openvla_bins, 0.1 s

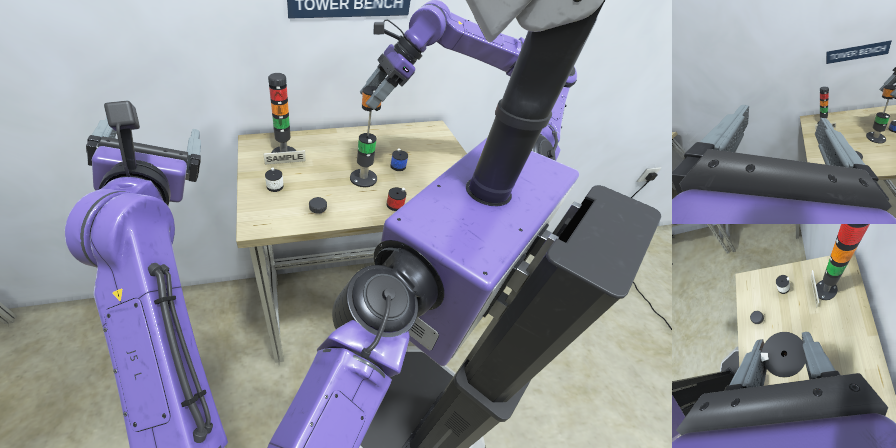R 86 -322 908, -61 63 48, -20 -71 67, 50. L -257 -128 507, -22 -66 72, 91 12 39, 94. Base. Camera 1541, 3 -69 -72

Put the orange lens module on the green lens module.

128 136 137 128 128 128 92 128 128 128 128 128 128 255 128 128 128
